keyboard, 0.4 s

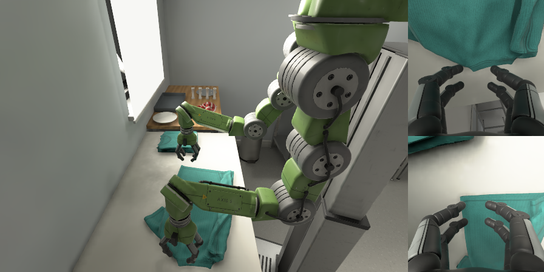R -76 626 798, 0 100 0, 98 0 -18, 34, tips 18 -26 146, 18 25 145, -18 25 145, -18 -24 146. L -66 646 339, -2 100 -6, 95 0 -30, 49, tips 18 34 146, 18 -31 146, -18 -31 146, -18 31 146. Base. Camera 711, 0 53 85, 100 -1 0

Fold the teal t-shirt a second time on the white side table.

R> a11 f14 s7 thumb 0 1 1 index 0 0 1 middle 0 0 1 ring 0 1 1 L> a51 r8 w61 i2 e10 l1 x17 thumb 0 -9 -2 index 0 13 -2 middle 0 13 -2 ring 0 -13 -2
